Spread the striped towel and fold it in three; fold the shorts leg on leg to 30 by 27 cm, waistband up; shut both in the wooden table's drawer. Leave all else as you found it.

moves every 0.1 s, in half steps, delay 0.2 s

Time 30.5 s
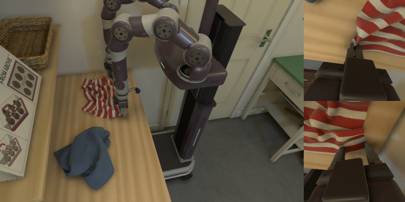C546 R451727519500600500444500583064e460600518 L476721437500600500475500597008e482594435

R502500500
R502502500
R502504498
R502504498
R502504498
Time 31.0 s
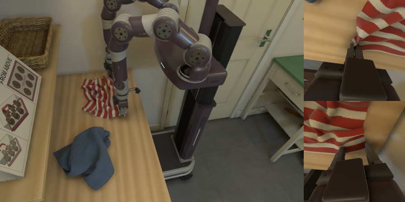C546 R451727519500600500444500583064e461600518 L476721437500600500475500597008e482594435

R502502500
R502502500
R502502500500500502489
hold
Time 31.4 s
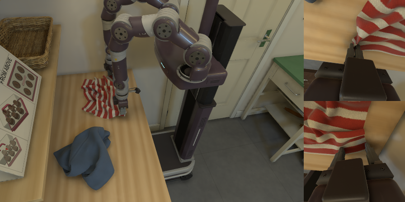C546 R451728519500600500444500583064e461601518 L476721437500600500475500597008e482594435

R504498498500500500500
R502498498
R502500498500500500489
hold
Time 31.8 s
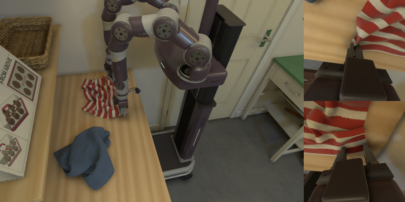C546 R451729519500600500444500583053e461602518 L476721437500600500475500597008e482594435

R504500500
R504502500
R504502498500500500490
R502500498
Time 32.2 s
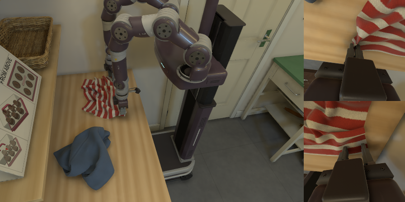C546 R451729519500600500444500583042e461602518 L476721437500600500475500597008e482594435

hold
R502502500
hold
R502504498
